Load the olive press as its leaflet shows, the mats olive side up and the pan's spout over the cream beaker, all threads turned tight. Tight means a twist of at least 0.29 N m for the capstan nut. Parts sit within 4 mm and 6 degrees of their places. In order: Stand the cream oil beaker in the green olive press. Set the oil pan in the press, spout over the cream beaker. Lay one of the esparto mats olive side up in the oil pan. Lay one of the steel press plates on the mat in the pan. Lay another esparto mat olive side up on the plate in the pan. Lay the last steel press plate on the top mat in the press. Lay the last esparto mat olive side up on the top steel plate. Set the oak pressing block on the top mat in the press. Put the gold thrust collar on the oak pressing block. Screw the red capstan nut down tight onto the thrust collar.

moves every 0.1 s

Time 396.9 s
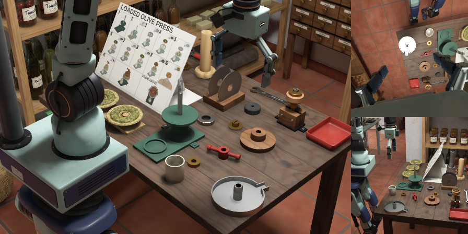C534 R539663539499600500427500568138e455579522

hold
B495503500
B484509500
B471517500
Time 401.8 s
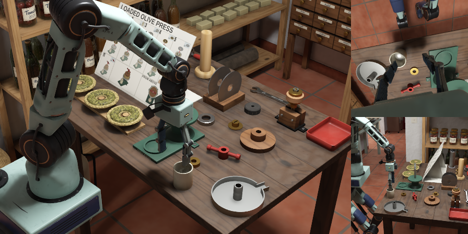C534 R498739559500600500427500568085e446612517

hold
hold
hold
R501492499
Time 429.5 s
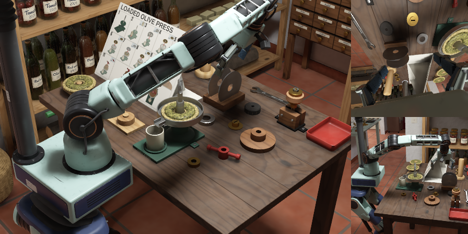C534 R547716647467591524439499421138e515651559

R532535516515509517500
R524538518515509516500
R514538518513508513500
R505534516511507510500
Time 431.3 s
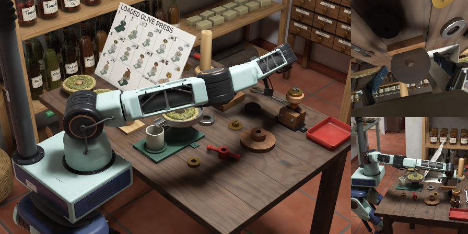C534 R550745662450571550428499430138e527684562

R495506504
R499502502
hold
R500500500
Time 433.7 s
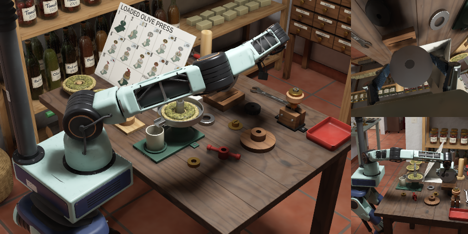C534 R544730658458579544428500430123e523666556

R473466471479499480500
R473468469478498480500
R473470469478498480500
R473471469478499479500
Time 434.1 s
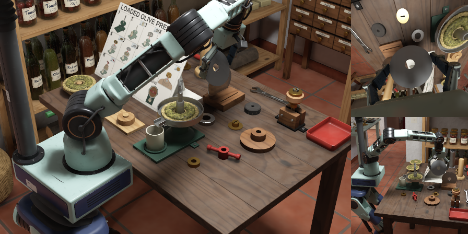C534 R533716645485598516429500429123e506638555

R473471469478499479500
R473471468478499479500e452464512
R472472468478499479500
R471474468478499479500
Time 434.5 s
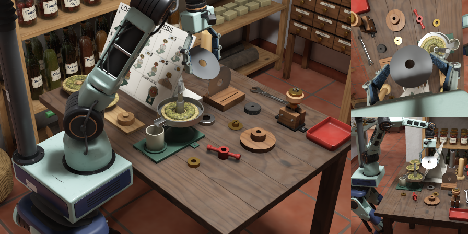C534 R521704631517597484430500428123e483620559

R470477467478499479500
R469481466479499479500
R472492468482499482500
R476503472486499486500e487497507
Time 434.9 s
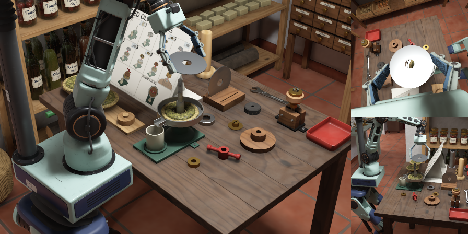C534 R509697618543581460431501427123e466613563

R484512481491500492500
R492517491495500497500
R497515497
R499509500
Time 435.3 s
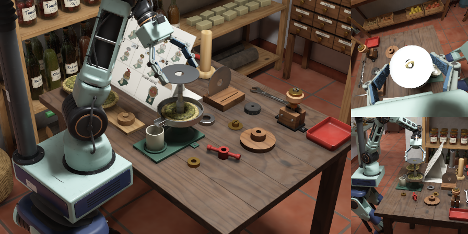C534 R504703611552570451432499427123e468614566

R499503500
hold
hold
R501507500501500499500
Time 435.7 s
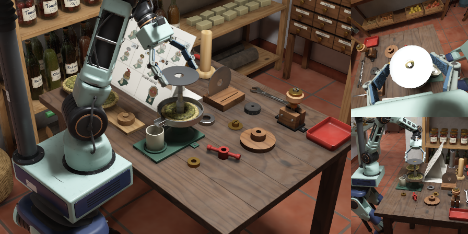C534 R503704611551571452432499427123e468614567

R503516500
R502528500
R500537500
R499541500
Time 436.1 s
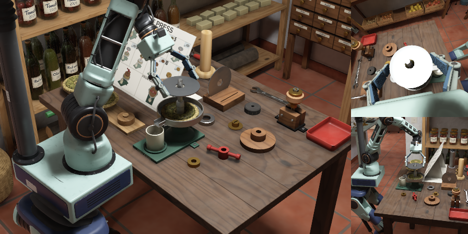C534 R504716611552570452432500427123e474618571

R499540500e523517518
R500531500501500500500
R500520500
R499512500
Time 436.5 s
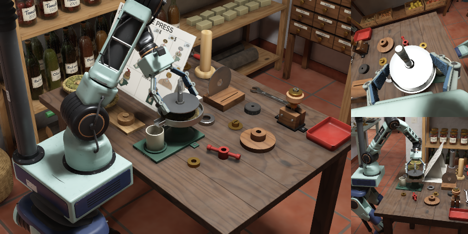C534 R504729611553570452432501427123e481624578

R500508500500500501511
hold
hold
hold
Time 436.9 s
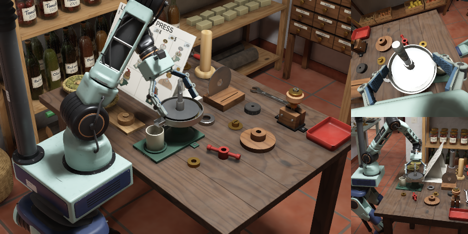C534 R504731611552571452432500427134e482625579

hold
hold
R499491500500500500504
R497482501
R488481507501500501500
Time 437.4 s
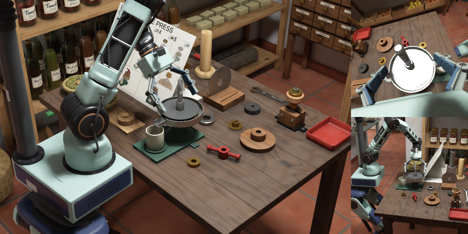C534 R503728611552571452432500427138e480623577

R476486515503500503500
R463494525506500507500e494499503
R453500530509500510500e498501504
R450505532511500512500e499501505
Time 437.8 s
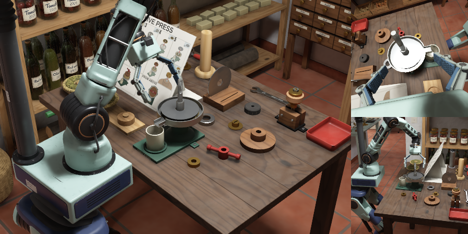C534 R489724620545579459432501427138e477622578

R448508534512501514500e499501506
R447510534512501514500e501503507
R449511533512500514500e503505507
R448513533513500514500e504506509
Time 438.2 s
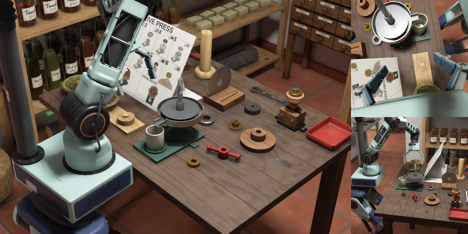C534 R466728635528592474432500427138e477623581

R449514533513500514500e505508510
R449517534513500515500
R451521533513500514500
R456524528511500512500
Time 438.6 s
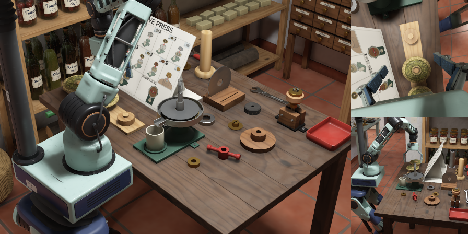C534 R445736649510599491431500427138e478627588

R464526523508500510500
R477524516505500506500
R489520508503500503500e504510512
R496514503e505507506
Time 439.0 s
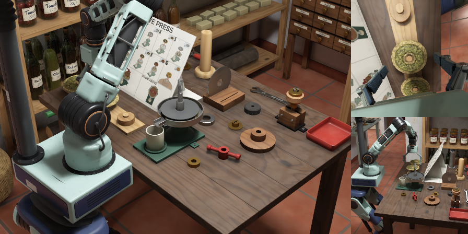C534 R434745656501600499432500427138e479633595

R499508501
R499504500
hold
hold
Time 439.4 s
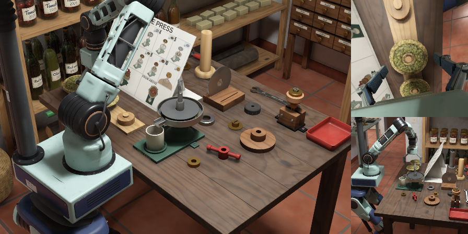C534 R433748656500600500432500427138e479634596

hold
R502505499
R503510498
R502512498
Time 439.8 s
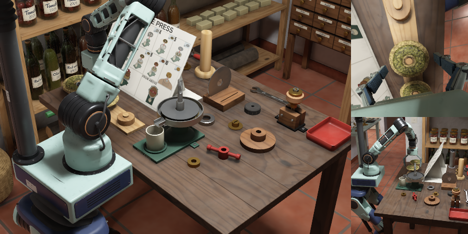C534 R434751656500600500432500427138e479634597

R501511499
R501508500
R501505500
hold
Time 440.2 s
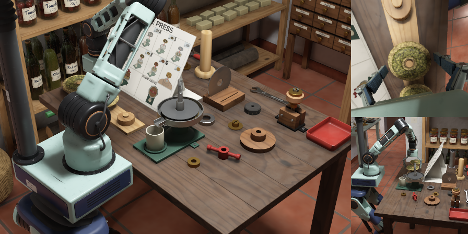C534 R434754656500600500432500427138e480636598

hold
R500500500500500500473
hold
hold
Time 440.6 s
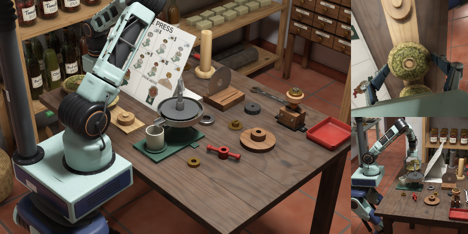C534 R434754656500600500432500427128e480636598

hold
hold
hold
hold
hold
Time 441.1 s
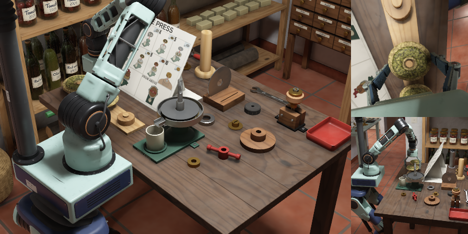C534 R434754656500600500432500427123e480635598

R500490500
R501477499
R508462495e503484475
R517452490e506479464
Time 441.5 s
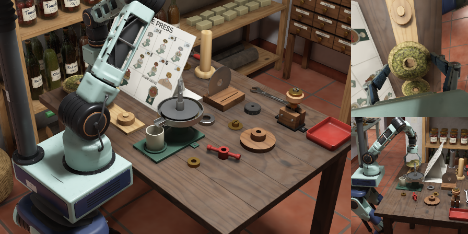C534 R437742654500600500432500427123e480631592

R528450482500500500500e507477454
R537453476
R543458473
R547462471e505488447
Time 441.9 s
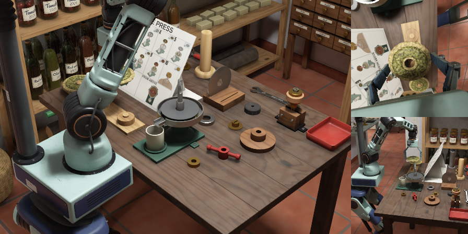C534 R453722644500600501432501427123e482621569

R548466469e508494449
R550469468e509499451
R552471467e510503453
R552472467e511507456
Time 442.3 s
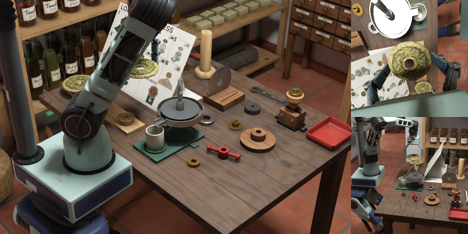C534 R474708630499600501432500427123e486621547

R553474466
R554478466499500499500
R552484467
R546492471
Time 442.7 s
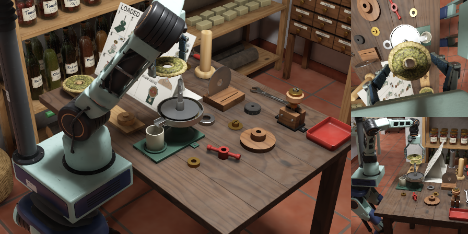C534 R496700616499600501432500427123e490626530

R533503479
R521510487
R509511495499500499500
R503508499
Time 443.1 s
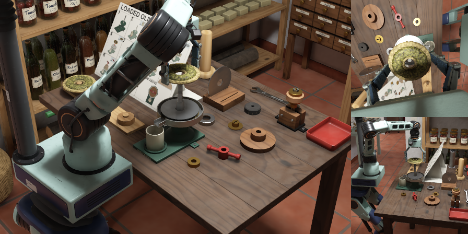C534 R503703611500600500432500427123e492629525

hold
hold
hold
R500508499
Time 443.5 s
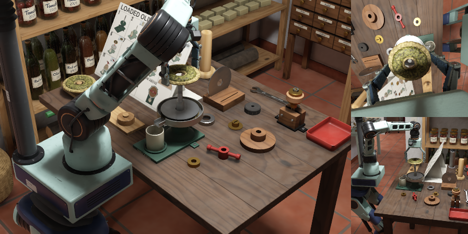C534 R504704611500600500432500427123e493629525

R500518498
R501530499
R500539500
R500544500e513510504
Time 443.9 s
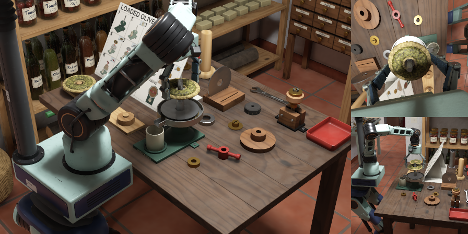C534 R504716611500600499432499427123e495631526

R500543500e514511505
R500535500
R500523499
R499514499
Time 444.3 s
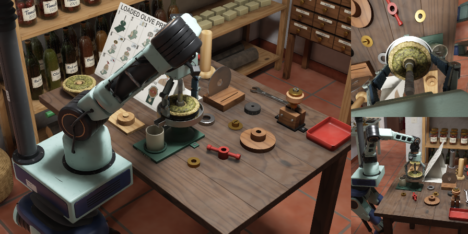C534 R504732611500600500432500427123e500634528

R500508499500500500511
hold
R500501500
hold
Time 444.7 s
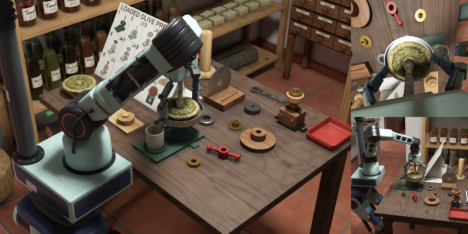C534 R504734611500600500432500427134e501635528

R500500500
hold
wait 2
R500491500500500500504
R502481500
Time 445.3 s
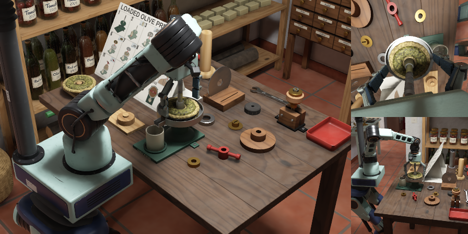C534 R504731611500600500432500427138e500634528

R513478502501500501500
R526482506503500503500
R541490509506501507500e520525491
R553498511510501510500
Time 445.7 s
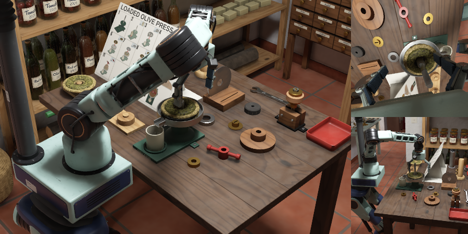C534 R517725614493600507431500427138e503638525

R558506513512501512500
R557509518512502513500
R551510527512502512500e533548515
R545511537513501512500
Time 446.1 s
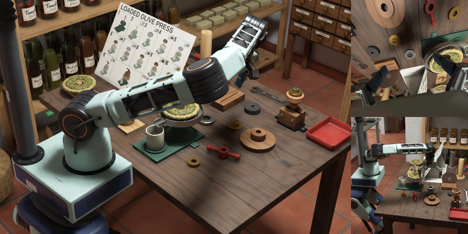C534 R540728623473593525430499428138e517659527

R532512547513501512500
R521512555513502511500
R509510559513502511500
R502510560513502511500
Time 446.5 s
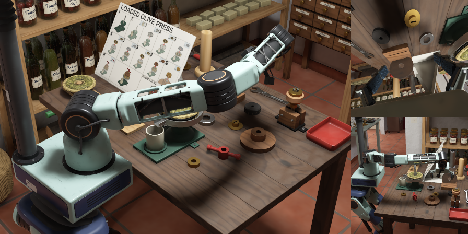C534 R548732644459582540430499429138e526677544

R498513556511502509500e505534537
R495514549509502507500e502530532
R493513535506501504500
R493510522503501501500
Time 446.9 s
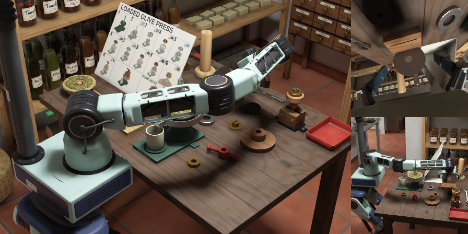C534 R547738664450571550429499430138e528689559

R495507512
R497504506
hold
R499500501
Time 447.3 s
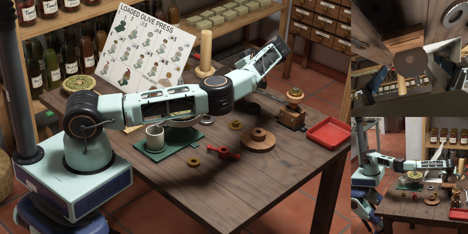C534 R545740667451571551428500430138e528690561

hold
hold
R495505505
R490511510
R488514512
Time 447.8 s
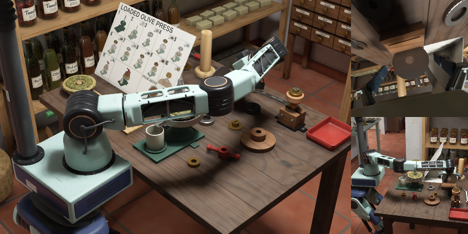C534 R543742669451571551428500430138e528691561

R490513510
R493510507
R497506504
R499503501
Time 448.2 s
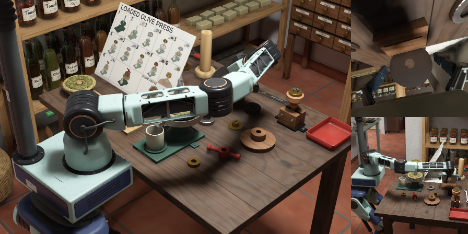C534 R540746672451571551428500430138e527693563

hold
R500500500
R500499500500500500474
hold
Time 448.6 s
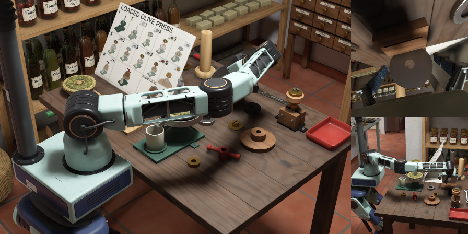C534 R540747673451571551428500430135e527693563

hold
hold
hold
hold
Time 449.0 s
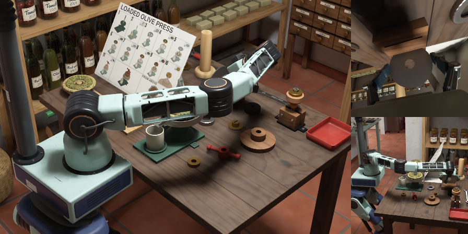C534 R540747672451571551428500430123e528693563

hold
hold
R500490500
R499478500
R498461496497501497500e498475496
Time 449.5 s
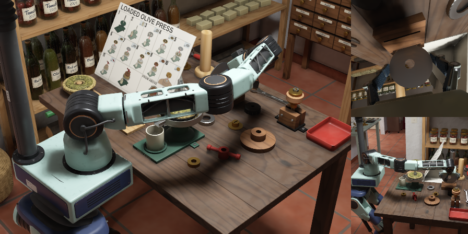C534 R540741672451571551428500431123e527690563

R495451491494501494500e496462494
R490449483488502489500e491446493
R485457477482503484500e483435494
R482464471479503481500e477434496
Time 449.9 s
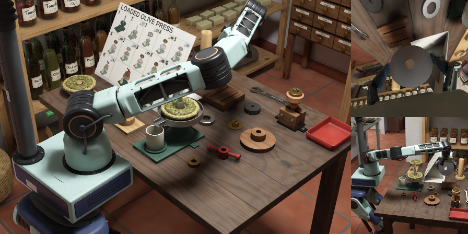C534 R535721664469588535425500434123e523668559

R480469466478503481500e473440500
R479473464477503482500
R478476463477504482500
R478479462477504483500
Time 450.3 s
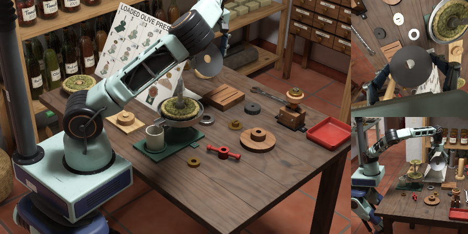C534 R526710648498600504421501438123e510643559

R477479460476503483500
R476481460475503483500e467470515
R476483460475504484500e470478516
R476485459475504484500
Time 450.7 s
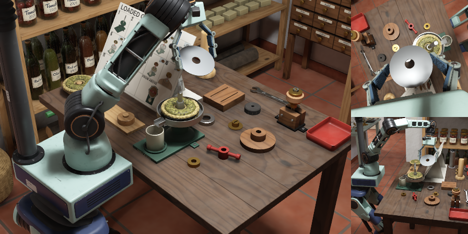C534 R516702630522592469418500443123e495629565

R475487459476504484500e464479519
R474492460478503486500e460478517
R476498463482503490500e470486512
R484507473488502494500
